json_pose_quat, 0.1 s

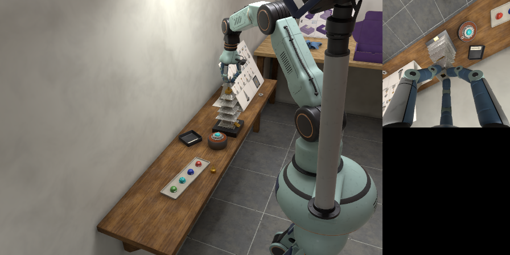R 440 -378 284, 4 6 -100, 87 50 6, 18, tips 0 -20 147, 9 4 142, -18 11 147. Base. Camera -67 991 961, 39 -74 -54, -90 -44 -5
{"arm": {"position": [0.440, -0.378, 0.284], "rotation": [0.003, 0.501, 0.865, 0.036], "gripper": 0.018, "thumb": [0.000, -0.020, 0.147], "index": [0.009, 0.004, 0.142], "middle": [-0.018, 0.011, 0.147]}, "base": [0.000, 0.000, 0.000]}

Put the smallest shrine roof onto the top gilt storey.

{"arm": {"position": [0.440, -0.378, 0.272], "rotation": [0.004, 0.501, 0.865, 0.035], "gripper": 0.003, "thumb": [-0.001, -0.012, 0.144], "index": [0.007, 0.003, 0.141], "middle": [-0.011, 0.003, 0.143]}}
